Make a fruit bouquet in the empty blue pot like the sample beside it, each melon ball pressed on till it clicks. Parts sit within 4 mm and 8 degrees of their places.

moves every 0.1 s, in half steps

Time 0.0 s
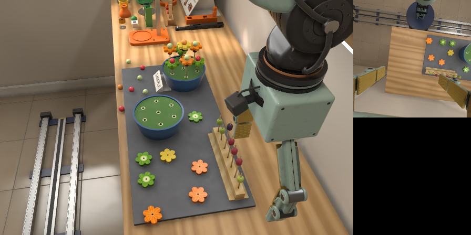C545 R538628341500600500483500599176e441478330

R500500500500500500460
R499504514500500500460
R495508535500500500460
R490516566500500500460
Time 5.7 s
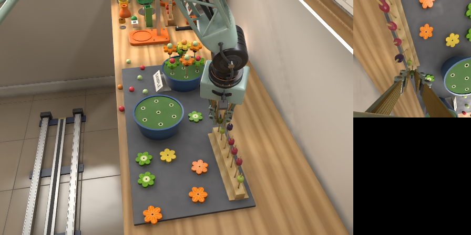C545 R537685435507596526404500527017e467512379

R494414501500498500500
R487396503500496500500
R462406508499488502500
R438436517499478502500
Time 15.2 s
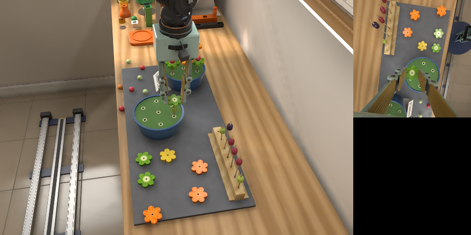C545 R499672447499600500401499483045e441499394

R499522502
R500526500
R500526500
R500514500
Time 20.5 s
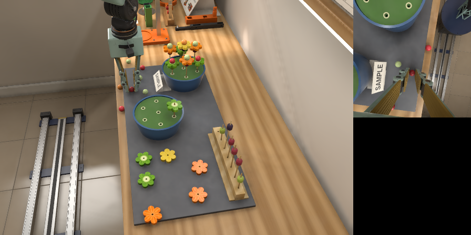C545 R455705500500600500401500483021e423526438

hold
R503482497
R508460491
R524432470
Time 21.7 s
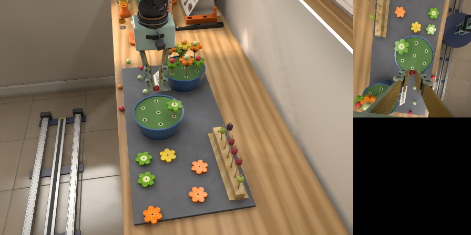C545 R485674464499600502401500483021e433502406

R573452412
R567462420
R556480434
R535506456
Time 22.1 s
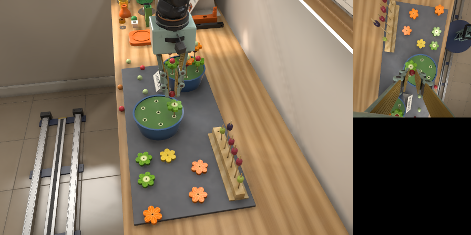C545 R498667448499600502401499483021e438497393

R516522480
R507522495
hold
hold
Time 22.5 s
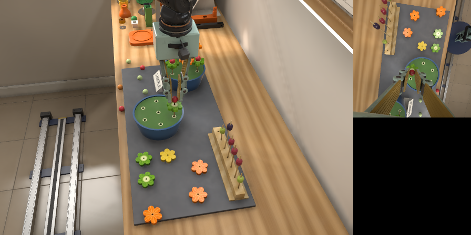C545 R499670447499600500401500483021e441498393

hold
R500506500
R499512502
R499516502
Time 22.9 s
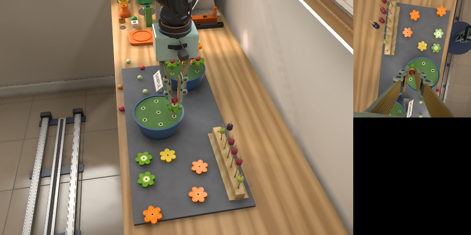C545 R499672447500600500401500483021e441499394

R500516500
R500514500
R500512500
hold
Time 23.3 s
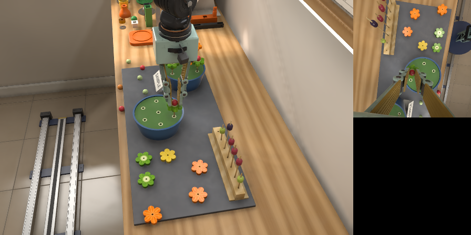C545 R499674447500600500401500483021e442500395

hold
R500504500500500500507
hold
hold
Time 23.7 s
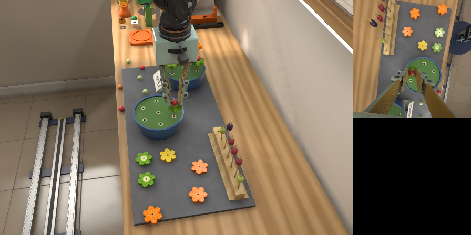C545 R499675447500600500401500483029e442501395

hold
R500490500
R500474500
R500470497
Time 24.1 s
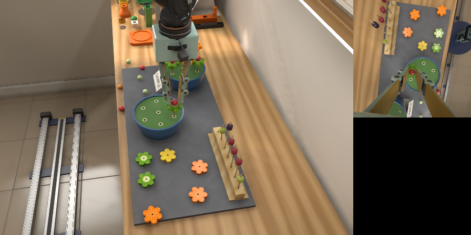C545 R499671447500600500401500483029e441499394

hold
R502498501
hold
hold
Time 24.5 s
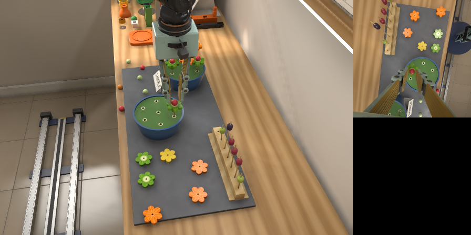C545 R499670447500600500401500483029e441498394

hold
R500500500500500500471
hold
hold
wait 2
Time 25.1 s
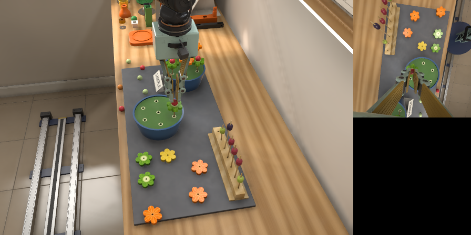C545 R499670447500600500401500483010e441498394

hold
R500502500
R500506500
R500510500
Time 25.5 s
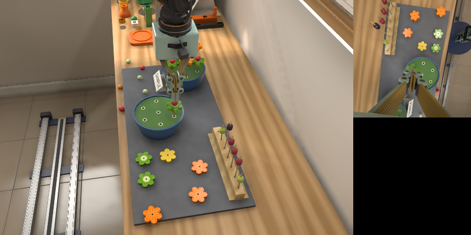C545 R499671447500600500401500483000e441499394

R500510500
R500508500
hold
hold
R498510499
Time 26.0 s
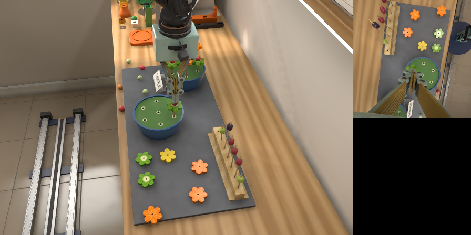C545 R499672447500600500401500483000e441499394

R498516499
R498520499
R497524497
R497524497
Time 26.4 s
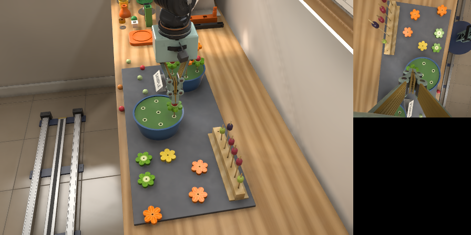C545 R499673447500600500401500483000e442499394

hold
hold
R498514499
R498502499
R501482498500504500500
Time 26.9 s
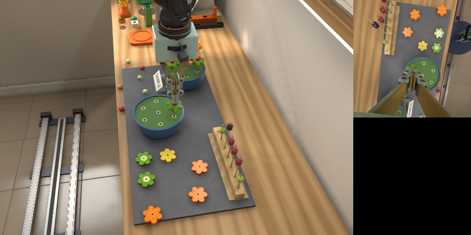C545 R499673447500600500401500483000e441499394

R505460497502512501500
R516446490502530501500
R528450487503550500534
R534470484504560501500
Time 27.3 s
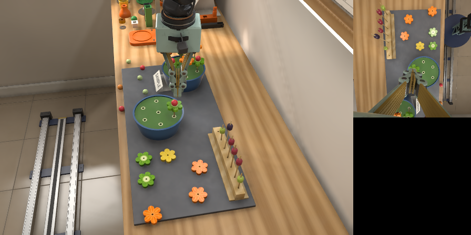C545 R502663445500600502400500505000e439495389

R535486482504562501500
R536500480504562498500
R534504484503564497500
R535506482503564497500
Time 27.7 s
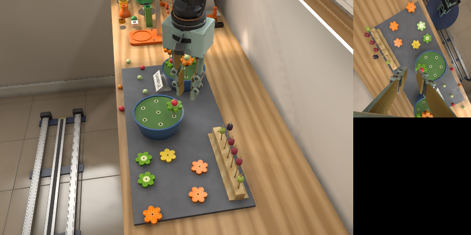C545 R510662441502600504414500550034e442495385

R537508483503562497500
R535508482504562495500
R535508482502562494500
R535508482502562494500
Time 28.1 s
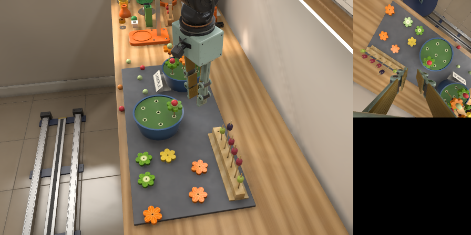C545 R518663437506600505446499584034e445496383

R534508484502562494500
R535508482499562494500
R535508482499562494500
R535508482499562494500
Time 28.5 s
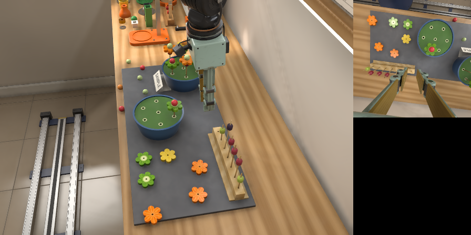C545 R525665433511599501490500599034e448498383

R533506481498562493500
R535508482498564493500
R534512484498564493500
R533522481497562495500
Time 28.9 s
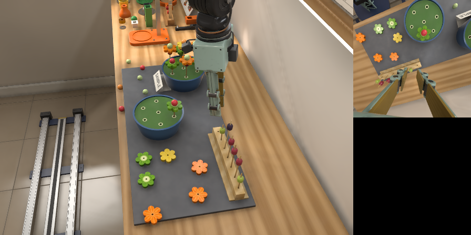C545 R532667430513599496531500595034e452501385

R533532485497558495500
R523544488498542496500
R512546494498522496500
R503528497498508496500
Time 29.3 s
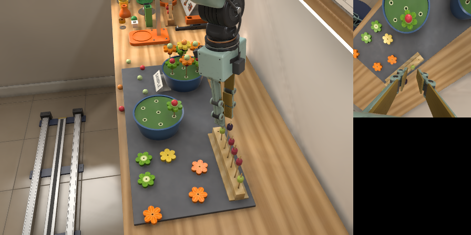C545 R538675427512599489564500577034e458509388

R502510501500502497500
hold
R500500500
R497504500
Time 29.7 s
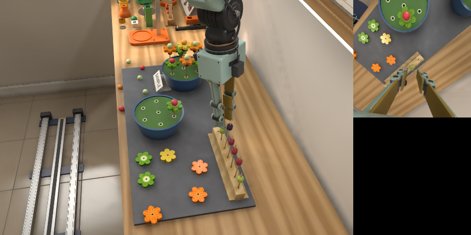C545 R538677427513598489565500576034e459509389

R499526502
R502552501
R502558501
R500544500
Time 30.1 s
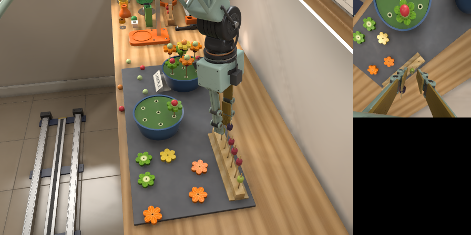C545 R538685427513599489565500576034e462514391

R498522499
hold
R500498500
R502498501500500500481
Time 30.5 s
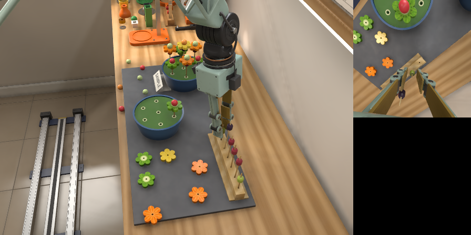C545 R538688427513598489565500576034e463516392

hold
hold
hold
hold
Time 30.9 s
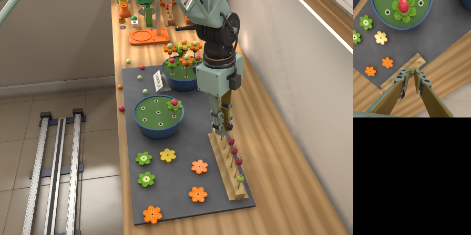C545 R538688427513598489565500576017e463516392

hold
R500500500500500500497
R500500500500500500497
R500500500500500500497
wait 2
R500480500
R497456500
R494420501
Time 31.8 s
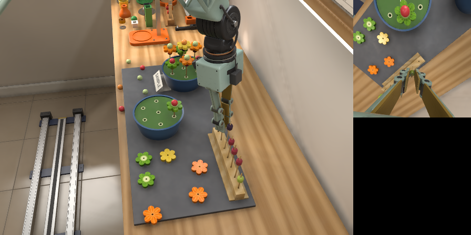C545 R538682427513598489565500576017e461513391

R487396503500498500500
R465388508499494502500
R440398514499490502500
R418426519499488502500
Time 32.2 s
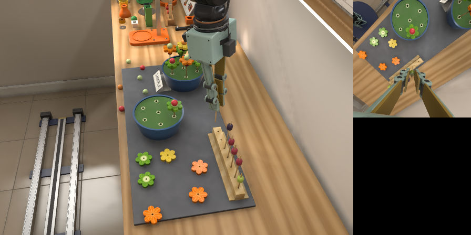C545 R529659429515598490561499580017e448499385

R399446524499486502500
R389470526499484502500
R386488526497482503500
R383498527499482504500
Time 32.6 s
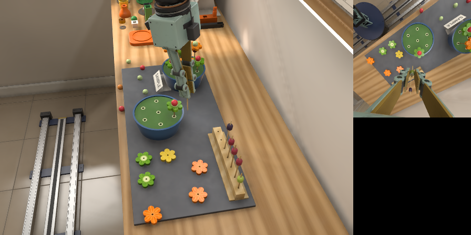C545 R505653435517598492550499586017e431488385

R382506528499482504500
R383514527499482504500
R387526525499484504500
R406550522501486506500
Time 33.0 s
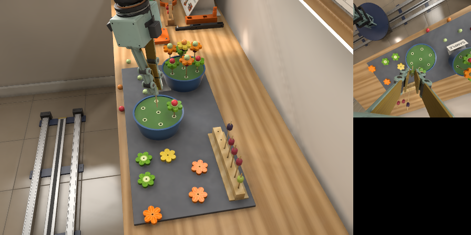C545 R481657440518598493539499592017e418483388

R427570518501488506500
R457570509
R479554504
R496528499
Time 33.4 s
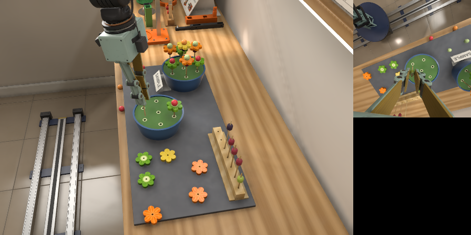C545 R473670442517598493535500594017e418488396

hold
R500500500
hold
hold
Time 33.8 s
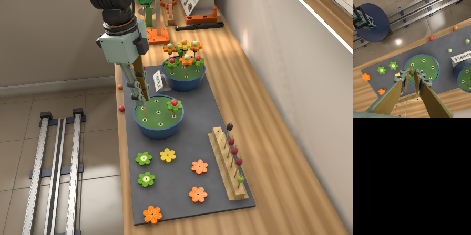C545 R473670442516598494535500594017e419488396

R500500500500498500500
R498502499
R496506499
R497510500
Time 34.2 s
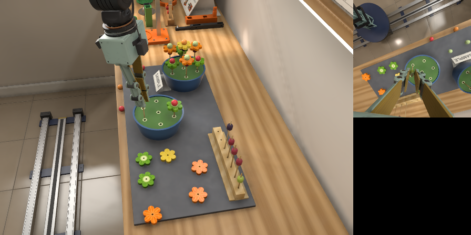C545 R473671442516598494534500594017e419488397

R499510502
R500514500
R498520499
R500532500
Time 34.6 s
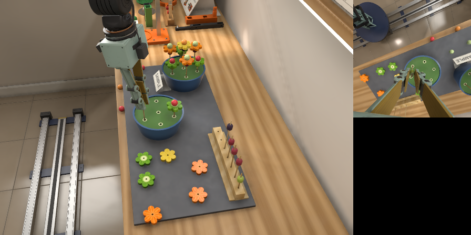C545 R473675442516598494534500594017e421490398

R502540501
R503540503
R504532501
R502522501
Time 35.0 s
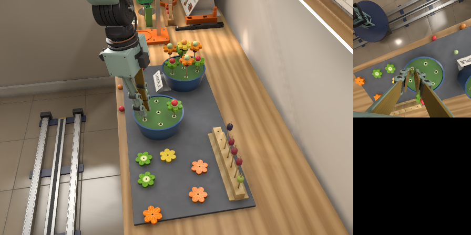C545 R473682442516598494535500594017e425495403

R500510500
hold
hold
hold
R500500500500500500516
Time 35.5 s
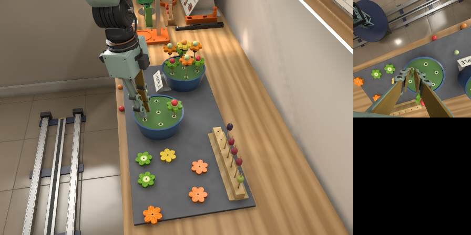C545 R473683442516598494534500594017e425496404

hold
hold
hold
hold
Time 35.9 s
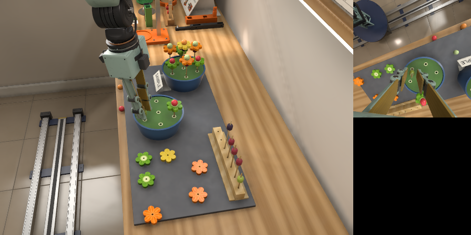C545 R473683442516598494534500594034e425496404

hold
R500476500
R500432500
R500420500
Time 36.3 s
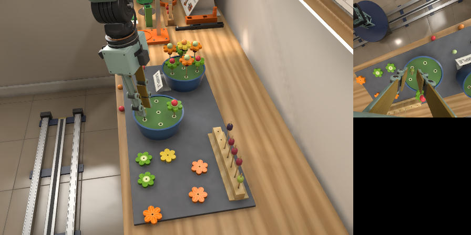C545 R473677443517598494534500594034e422492400

R500456500
hold
hold
hold
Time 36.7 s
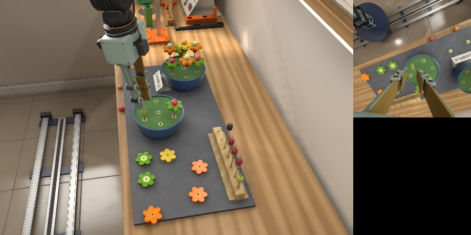C545 R473671442516598494534500594034e420489397

R500482497
R500464490500496503500
R501460473502486504500
R504478454502476507532
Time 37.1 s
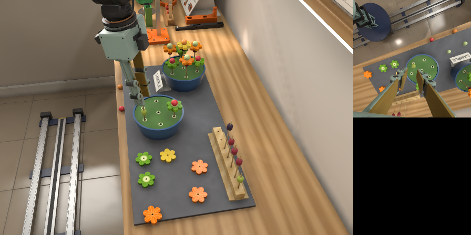C545 R473665440515599495530500595034e418485392

R502500440502466510500
R502520430501462511500
R503540426500460513500
R502550427499460514500
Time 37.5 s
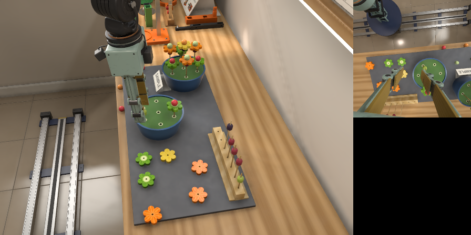C545 R474669426508600500503499600066e424483383

R503570433498464512500
R502588443497470510500
R501604460498478506500
R499610473497484503500
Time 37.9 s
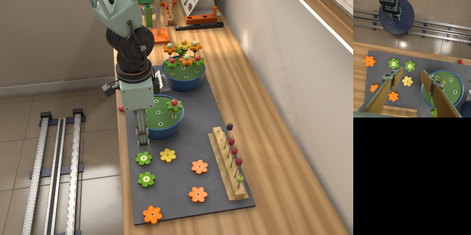C545 R474687413500600501481499598066e440493385

R498592486497492500500
R499564494
R498534499498498499500
hold
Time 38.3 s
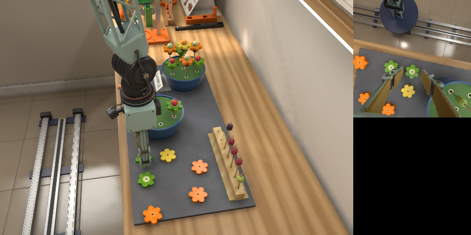C545 R474702412500600500477500597066e450504392

hold
hold
R500514500
R500524500
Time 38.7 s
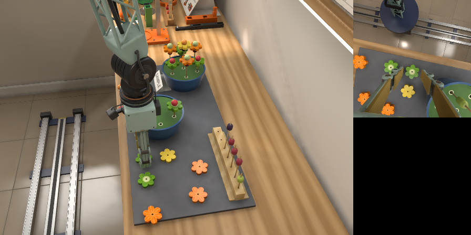C545 R474703411500600500476500597066e450505393

R500520500
hold
hold
R500500500500500500479
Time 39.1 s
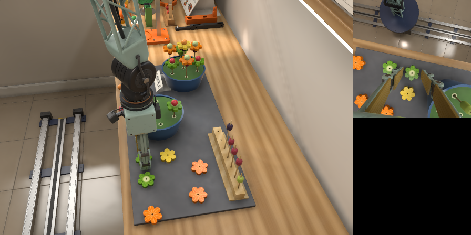C545 R474706412500600500476500597066e452506394

R500500500
hold
hold
hold
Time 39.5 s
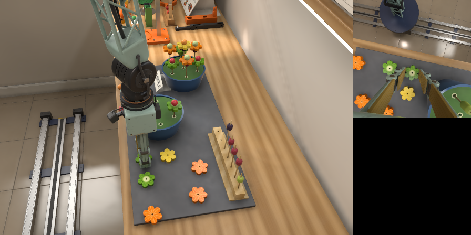C545 R474706412500600500476500597048e452506394

hold
hold
hold
hold
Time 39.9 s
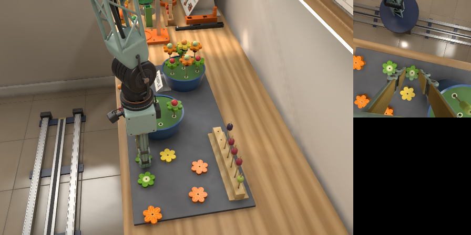C545 R474706412500600500476500597045e452506394

R500478500
R500448500
R500406500
R500380503500502500500
